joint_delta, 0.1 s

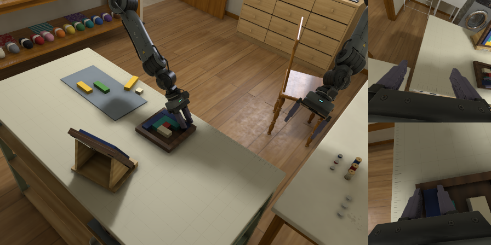R joints 15 30 -75 80 -14 -15 -158, 306 -17 44, 22 58 -79, 94 -35 0, 36. L joints -43 67 -1 108 -8 1 -120, 387 403 251, 68 -36 -64, -36 -92 13, 94. Torso joints 786. Base. Camera 1255 179 939, -72 -16 -68, -30 95 10

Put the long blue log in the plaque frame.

R501505502509496496504508 B500500500
